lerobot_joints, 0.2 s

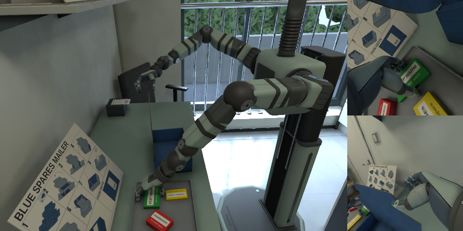R joints 122 43 35 88 -16 -16 -4, 625 -134 302, 1 87 -50, 99 4 9, 50, tips 13 8 105, 17 71 106, 3 71 105, -10 71 102. L joints 104 15 11 72 0 4 -23, 639 238 16, 0 0 -100, -99 12 0, 71, tips 13 2 105, 18 -81 105, 3 -81 105, -11 -82 102. Torso joints 731. Base. Camera 621 853 693, -10 -87 -48, -99 13 -2
{"right_j1.pos": 122.1, "right_j2.pos": 43.2, "right_j3.pos": 34.8, "right_j4.pos": 88.2, "right_j5.pos": -16.1, "right_j6.pos": -16.0, "right_j7.pos": -3.7, "right_grip.pos": 62, "right_thumb_x.pos": 12.9, "right_thumb_y.pos": 7.8, "right_thumb_z.pos": 104.6, "right_index_x.pos": 17.2, "right_index_y.pos": 70.6, "right_index_z.pos": 105.7, "right_middle_x.pos": 3.2, "right_middle_y.pos": 70.7, "right_middle_z.pos": 105.1, "right_ring_x.pos": -10.4, "right_ring_y.pos": 70.9, "right_ring_z.pos": 102.3, "left_j1.pos": 103.6, "left_j2.pos": 14.6, "left_j3.pos": 10.9, "left_j4.pos": 72.2, "left_j5.pos": 0.3, "left_j6.pos": 3.5, "left_j7.pos": -23.4, "left_grip.pos": 88, "left_thumb_x.pos": 12.5, "left_thumb_y.pos": 2.3, "left_thumb_z.pos": 104.5, "left_index_x.pos": 17.6, "left_index_y.pos": -80.8, "left_index_z.pos": 104.9, "left_middle_x.pos": 3.1, "left_middle_y.pos": -81.0, "left_middle_z.pos": 105.3, "left_ring_x.pos": -10.8, "left_ring_y.pos": -82.1, "left_ring_z.pos": 102.0, "t1.pos": 731.5, "forward.pos": 0.0, "left.pos": 0.0, "turn_left.pos": 0.0}

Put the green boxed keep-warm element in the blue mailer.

{"right_j1.pos": 122.1, "right_j2.pos": 43.1, "right_j3.pos": 34.8, "right_j4.pos": 88.1, "right_j5.pos": -16.1, "right_j6.pos": -16.1, "right_j7.pos": -3.7, "right_grip.pos": 63, "right_thumb_x.pos": 13.0, "right_thumb_y.pos": 7.6, "right_thumb_z.pos": 104.6, "right_index_x.pos": 17.2, "right_index_y.pos": 70.7, "right_index_z.pos": 105.7, "right_middle_x.pos": 3.2, "right_middle_y.pos": 70.9, "right_middle_z.pos": 105.1, "right_ring_x.pos": -10.3, "right_ring_y.pos": 71.1, "right_ring_z.pos": 102.3, "left_j1.pos": 103.5, "left_j2.pos": 14.6, "left_j3.pos": 10.9, "left_j4.pos": 72.1, "left_j5.pos": 0.4, "left_j6.pos": 3.4, "left_j7.pos": -23.4, "left_grip.pos": 87, "left_thumb_x.pos": 12.5, "left_thumb_y.pos": 1.0, "left_thumb_z.pos": 104.4, "left_index_x.pos": 17.6, "left_index_y.pos": -78.4, "left_index_z.pos": 105.2, "left_middle_x.pos": 3.1, "left_middle_y.pos": -79.6, "left_middle_z.pos": 105.3, "left_ring_x.pos": -10.8, "left_ring_y.pos": -80.1, "left_ring_z.pos": 102.0, "t1.pos": 731.4, "forward.pos": 0.0, "left.pos": -0.1, "turn_left.pos": 0.0}
